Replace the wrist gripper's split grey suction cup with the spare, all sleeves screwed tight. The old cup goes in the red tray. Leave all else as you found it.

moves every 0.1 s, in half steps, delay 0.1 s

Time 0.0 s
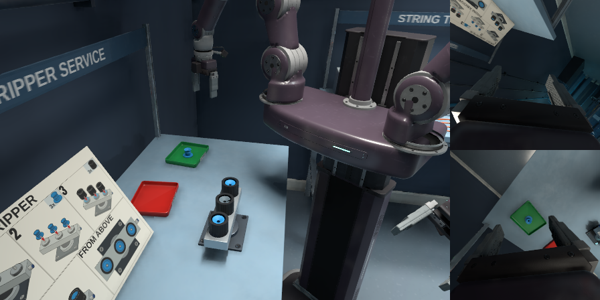C529 R480598539500600500568500426094e513490505 L581602342412524459547537420094e639520356

hold
B498501495
B494505484
B488510469
B482515454
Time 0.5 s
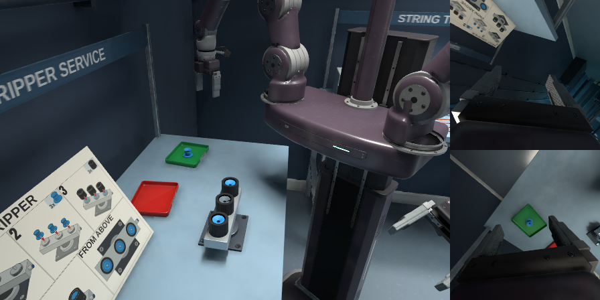C529 R487599544500600500564500423094e519490508 L578602342410524464543537418094e638520353

R509496500 B478518442
B476521435
B474522432
B475522433
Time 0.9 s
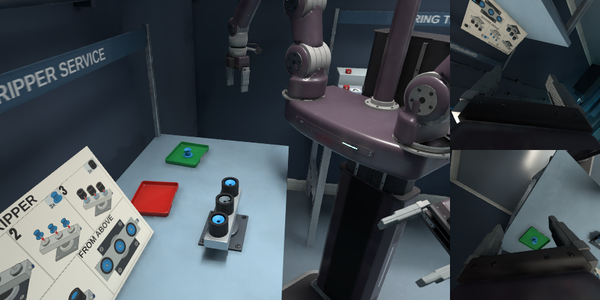C529 R522598562500600500548500412094e545490520 L572602346405524481527537411094e633520345

B477520437
B480517447
B484513458
B490508473
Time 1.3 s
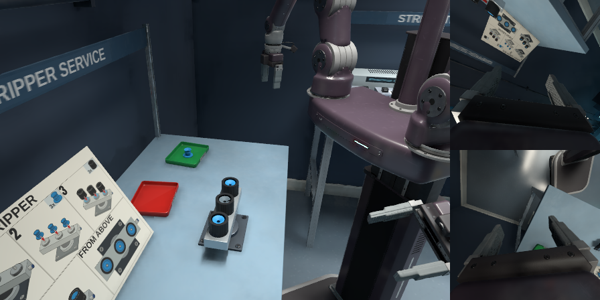C529 R553598570499600500533501406094e569490526 L568602349403524498512538408094e626520339

B496503489
hold
hold
hold
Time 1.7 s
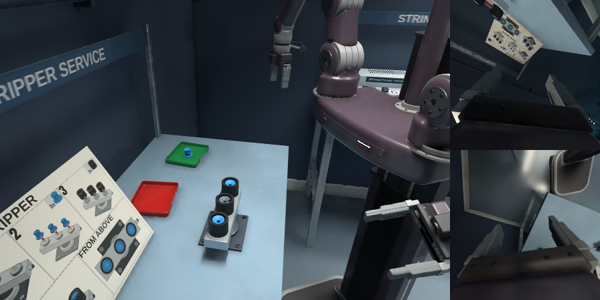C529 R556598571500600500531500405094e572490526 L566602350403524500510538408094e625520338

hold
hold
hold
L496506500498504496500
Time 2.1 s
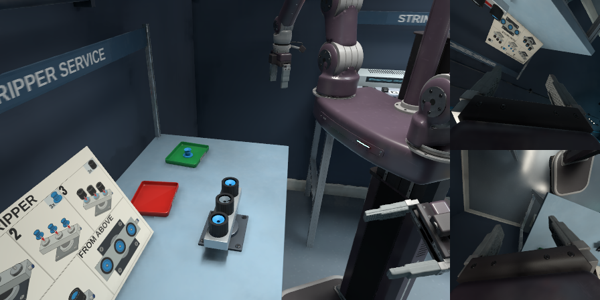C529 R557598571500600500531500405094e572490526 L566602350403524499510538408094e625520338

L490518503493510490500
L487530505488516482500
L485540506482522475500
L483550507478530471500e447488494
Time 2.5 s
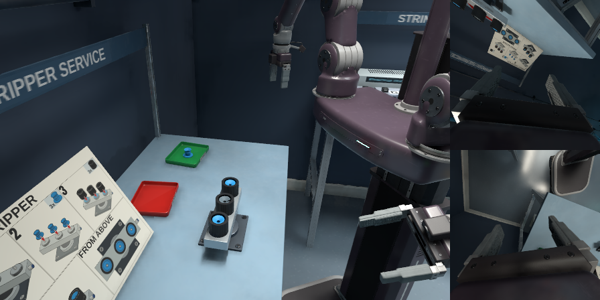C529 R556598571500600500531500405094e572490526 L564608351407536508503528404094e619519338

Re499498503 L482556505470536466500e437486493
L479560500464540462500e426480501
Re500502500 L477562494460546458500e414478512
Re500502500 L474558489454550456500e408476522
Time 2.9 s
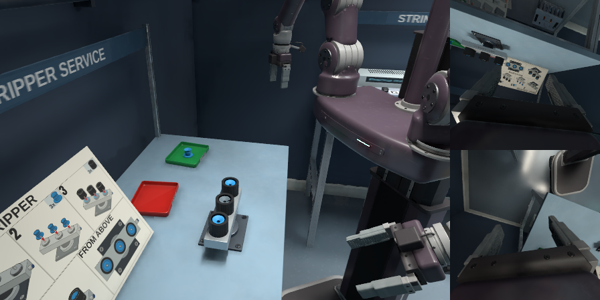C529 R556598571500600500531501405094e572490527 L559622351426563522476505403094e603516338

Re500502500 L467550486451554458500e402474534
Re500502500 L457538480446558458500e400474546
L448524478443560460500
L438508481442560463500
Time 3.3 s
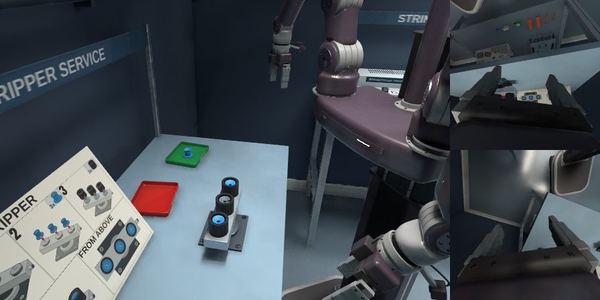C529 R556598571500600500531501405094e572490526 L550631347458590516435483426094e581511348

L426490489441558466500
L411472500440556468500
L400460517442556472500
L389454539448554475500e434486601
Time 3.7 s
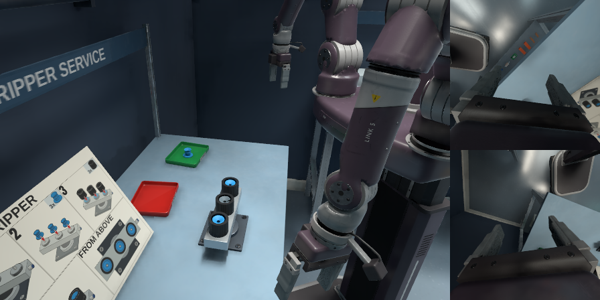C529 R556598571500600501531501405094e572490526 L531627348482597486406479473094e563506367

L387456569461548478500e450500606
L402468602480542479500e459510597
L421482619497538481500
L441496627508534482500
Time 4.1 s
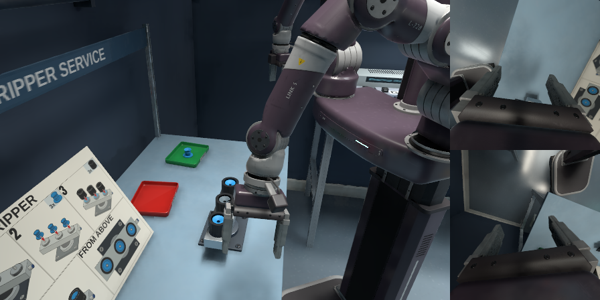C529 R556598571500600500531500405094e572491526 L509620368490596472401493509094e553507388

L457502627515530485500
L468504626520528487500
L476502621522528490500
L484500610523526492500
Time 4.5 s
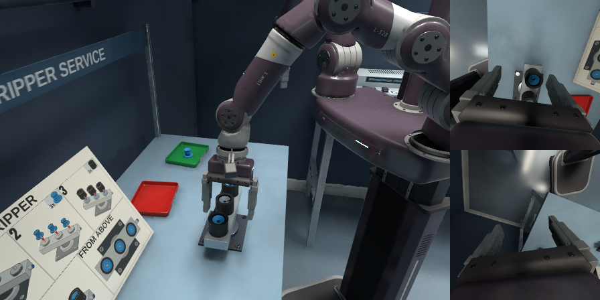C529 R556598571500600500531500405094e572490526 L501620397496599485405501530094e549511401

L491498598521522493500
L494498578518516495500
L496498556514512497500
L500500530511508499500
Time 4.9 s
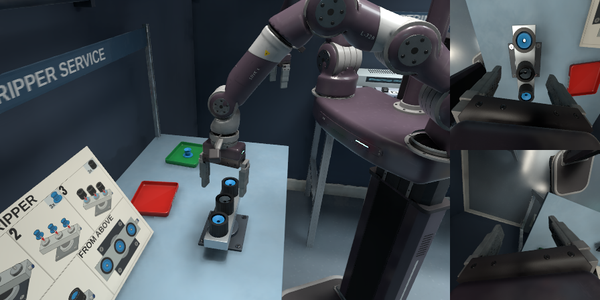C529 R556598571500600500531500405094e572490526 L500620416500600498410501544094e548513408

L501500506
hold
hold
hold
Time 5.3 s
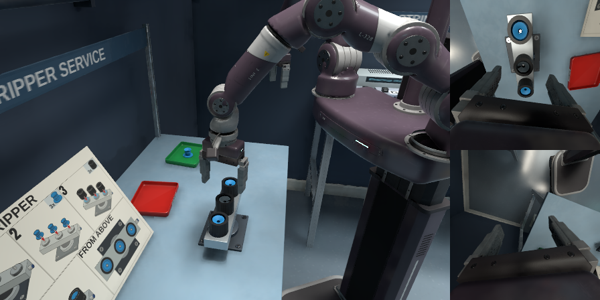C529 R556598571500600500531500405094e572490526 L499620417500600500411500545094e548513408

hold
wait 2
L504498495
hold
hold
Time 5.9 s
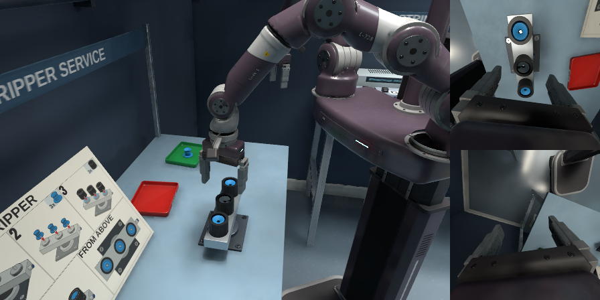C529 R556598571500600500531500405094e572490526 L500620416500600500411500545094e548513408

L502498499
hold
L504504498500506500468
L504518500500520500500
L506538499500532500500
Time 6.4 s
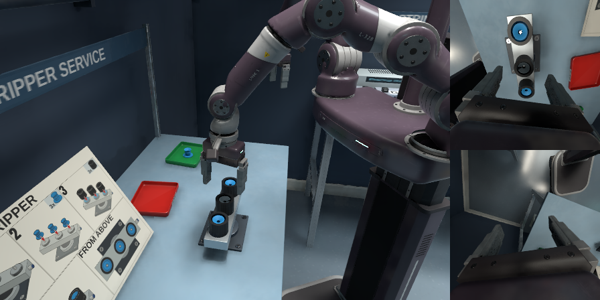C529 R556598571500600500531500405094e572490526 L500622416500600500414500551062e547514408

L506562499500536500500
L504568500501536502500
L504548498501536502500
L502526499501536502500
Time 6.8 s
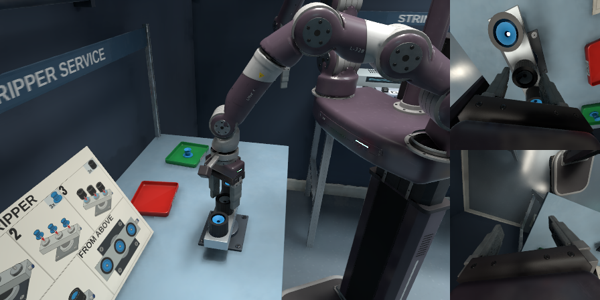C529 R556598571500600500531500405094e572490526 L500635416500600500431500573062e543523409

L502512499501536502500
L504506498500530500500
L504502498500516500500
hold
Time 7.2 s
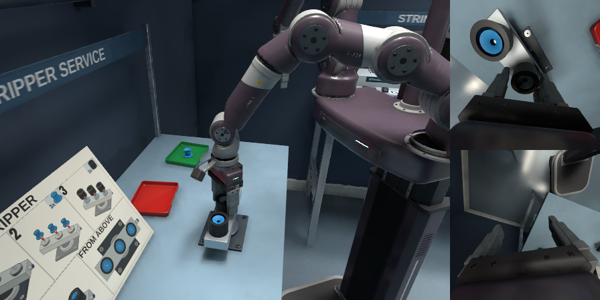C529 R556598571500600500531500405094e572490526 L501637416500600500448500585062e543525409

hold
L502498499500500500460
L502498499500500500460
L502498499500500500460
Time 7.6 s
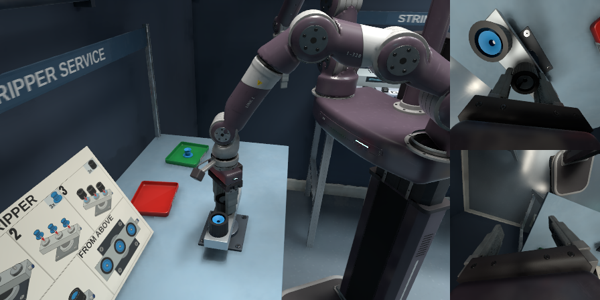C529 R556598571500600500531500405094e572490526 L501637416500600500448500586048e543525409

L502498499501500502490
L502498499501500502490
L502498499500500500490
hold
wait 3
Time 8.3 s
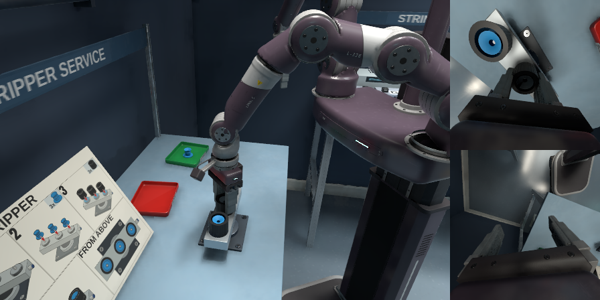C529 R556598571500600500531500405094e572490526 L501637416500600500448500585048e543524409

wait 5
L503496501500454500500
L503496501500408500500
L503496501500394500500
L503496501500392500500
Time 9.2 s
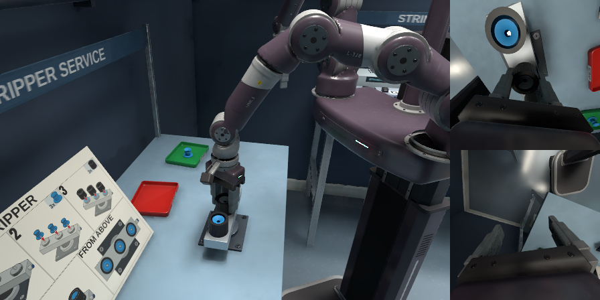C529 R556598571500600500531500405094e572491526 L501637416500600500416500555048e543524409

L503496501500392500500
L503496501500392500500
L503496501500394500500
L503496501500394500500
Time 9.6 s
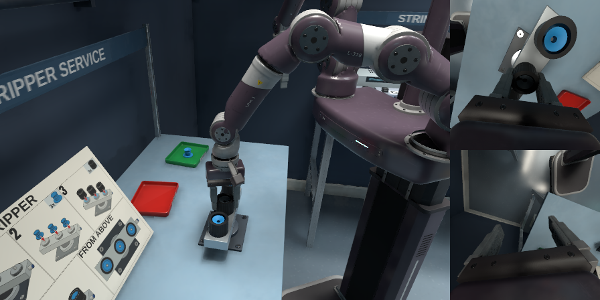C529 R556598571500600500531500405094e572491526 L500637416500600500406500466048e543524409

L503496501500394500500
L503496501500394500500
L503496501500392500500
L503496501500394500500
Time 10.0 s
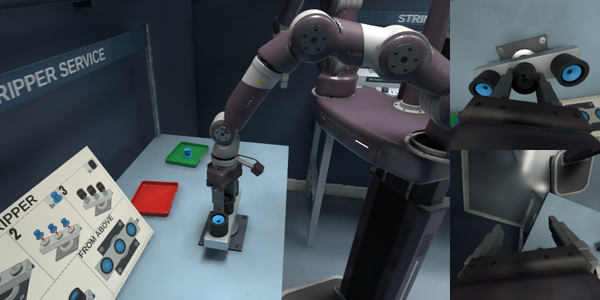C529 R556598571500600500531500405094e572491526 L501637416500600500460500408048e543524409

L503496501500394500500
L503496501500394500500
L503496501500394500500
L503496501500394500500
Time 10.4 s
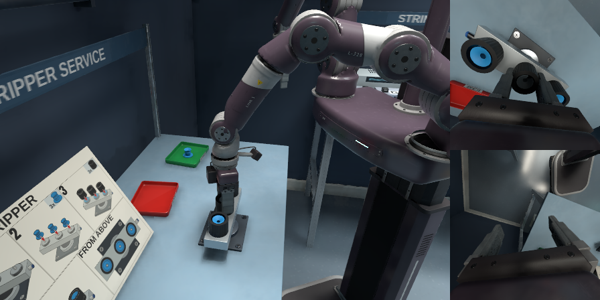C529 R556598571500600500531500405094e572491526 L501636416500600500540500408048e543525409

L503496501500394500500
L503496501500392500500
L503496501500392500500
L503496501500394500500
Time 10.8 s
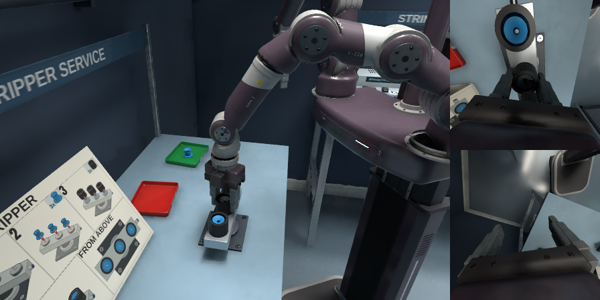C529 R556598571500600500531500405094e572491526 L501636416500600500594500466048e543525409

L503496501500392500500
L503496501500394500500
L503496501500394500500
L503496501500392500500
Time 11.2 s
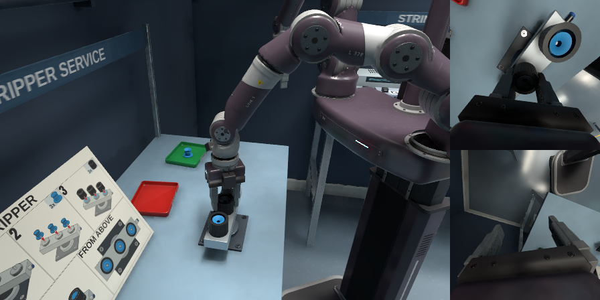C529 R556598571500600500531500405094e572491526 L501636416500600500588500547048e543524409

L503496501500394500500
L503496501500400500500
L503496501500438500500
L503498501500478500500
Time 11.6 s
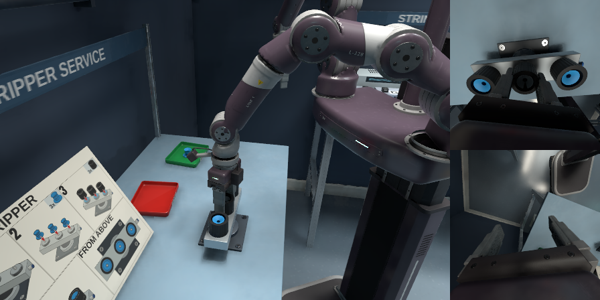C529 R556598571500600500531500405094e572491526 L501636416500600500543500590048e543524409

hold
hold
R500500487496508497500 L503498501500550500510
R496504471495516496500 L503498501500600500500
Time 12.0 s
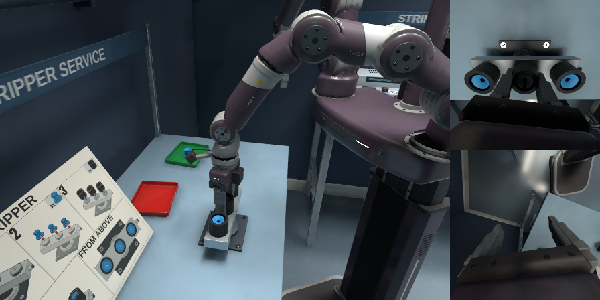C529 R556598570501600499529499404094e572491526 L501636416500600500552500586050e543525409

R490508456494522492500 L503498501500618500500
R488508443490528490500 L504498498500618500500
R487508437487532489500 L503498496500616500500
R485510438487534489500 L501498497500616500500
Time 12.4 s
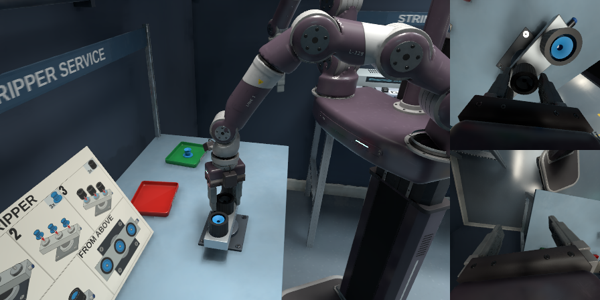C529 R552601559507599492508491401094e568490523 L501636417500600500599500512058e543524409

R484510436487534489500 L502498499500616500500
R486510435487534489500e487506498 L504498498500616500500e494496501
R487510437488532490500 L504498498500616500500
R484510436488532490500 L502498499500616500500
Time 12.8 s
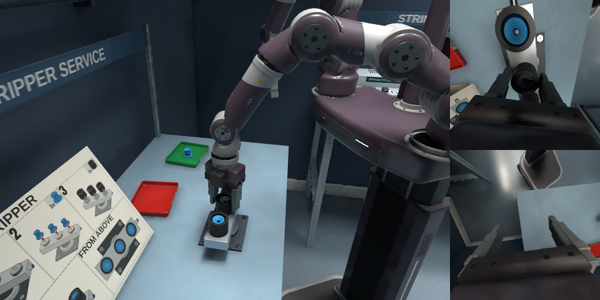C529 R549603547512598482484484403094e564491522 L500636417500600500579500439058e543524409

R483510434485534490500 L502498499500618500500
R483508439485534490500 L502498499500616500500
R483508439488534490500 L502498499500616500500
R482508437488532490500 L502498499500614500500
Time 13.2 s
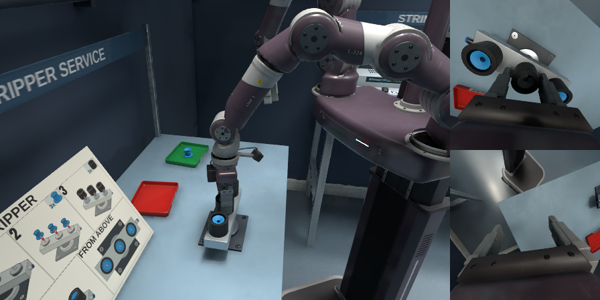C529 R544606532514594469456478413094e559493520 L500636417500600500491500400058e543524409

R483510434485534490500 L504498498500618500500
R484510436486534491460 L504498498500616500500
R481508440488534490460 L504498498500616500500
R480508438488534490463 L504500498500616500500
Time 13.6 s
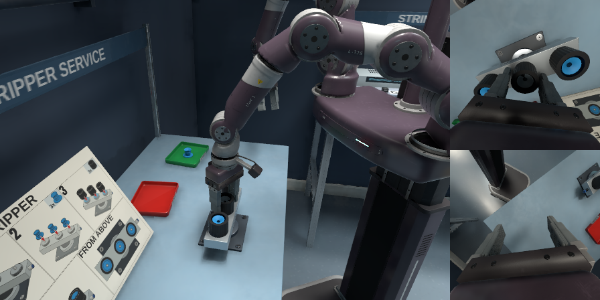C529 R539608518512589457433475430058e555495519 L500636417500600500417500445058e543524409

R481508435486534491500 L502500499500616500500
R482508437486534491500 L502498499498616501500
R481508440488534490500 L502498499498616501500
R481508440488534490500 L502498499500616500500
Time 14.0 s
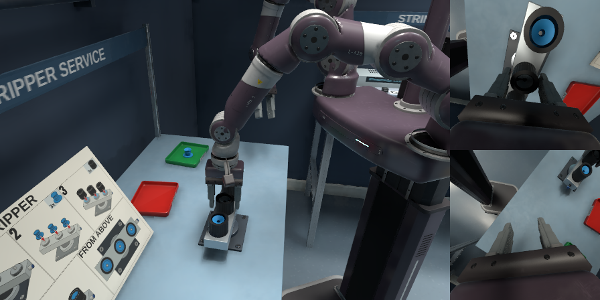C529 R535611504507584447416476451052e550498518 L500636417500600500405500530058e543524409

R480508436485534490500e474514498 L504498498500618500500e502502499
R479508439486534491500e473514496 L504498498500598500460
R479508439488534490500 L502498499500518500460
R480508441488534490500 L502498499501428502460
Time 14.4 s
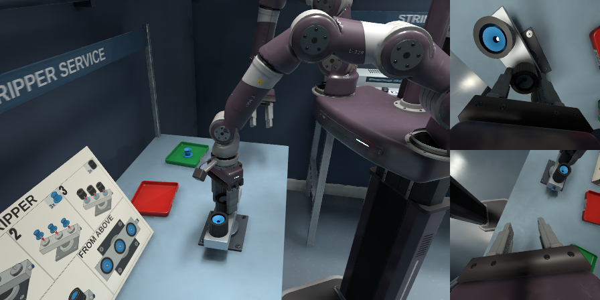C529 R530613491500579439405481476052e545501516 L501636416500600499437501577048e543524409

R480508441486534491500 L502498499501388502490
R478508442486534491500 L502498499501384502490
R477508440488536490500 L502498499501384502490
R480508441488536490500 L502498499501382502500
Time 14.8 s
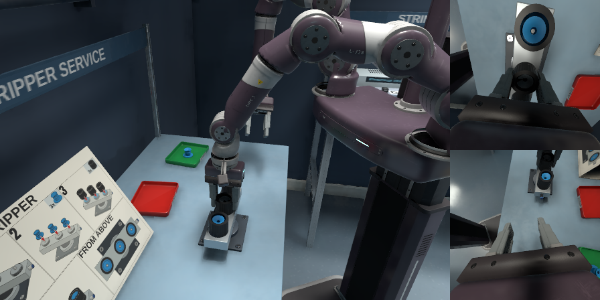C529 R524615478489573433401489503052e540505511 L501636417500600500400500502048e543524409

R481508442488534490500 L502498499501384502500
R480508445489532492500 L502498499501384502500
R481506451490528494500 L502498499500382500500
R485504463493524495500 L502498499500384500500
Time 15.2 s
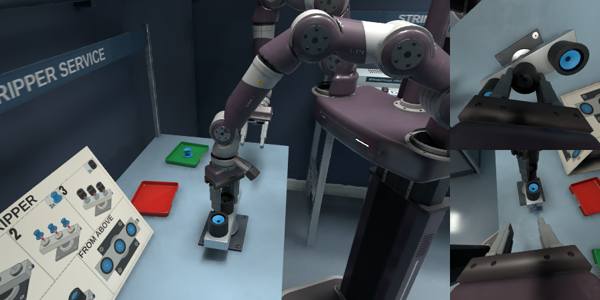C529 R520618465479569431404497527052e537509504 L500636416500600500437500423048e543524409

R491502475494516497500 L502498499500384500500
R494500485497510499500 L502498499500384500500
R496500493498506501500 L502498499500384500500
L503498501500382500500
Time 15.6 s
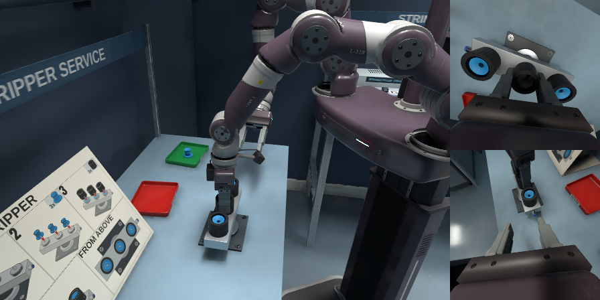C529 R518618462474567431406500535052e536510501 L500636416500600500520500402048e544524409

L503498501500384500500
L503498501500382500500
R504498498 L503498501500384500500
L503498501500386500500
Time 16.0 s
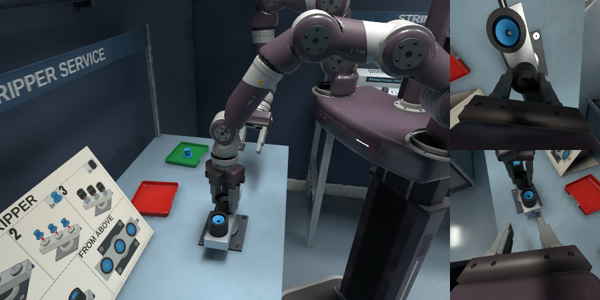C529 R518618461474567431406500535052e536511501 L500636416500600500589500455048e544524409

L503498501500384500500
L503498501500382500500
L503498501500384500500
L503498501500384500500
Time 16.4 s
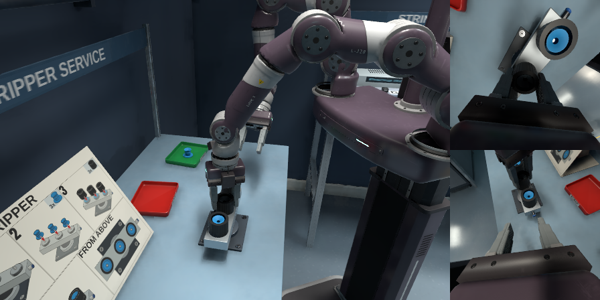C529 R518618461474567431406500535052e536511501 L501636416500600500592500540048e544524409

L503498501500382500500
L503498501500392500500
L501498502500432500500
hold
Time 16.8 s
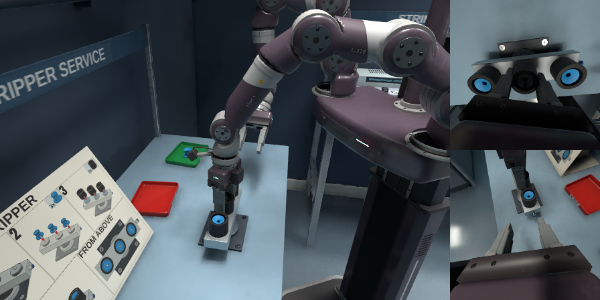C529 R518618461474567431406500535052e536511501 L501636416500600500541500591048e544524409

hold
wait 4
R504496500
hold
R502498499
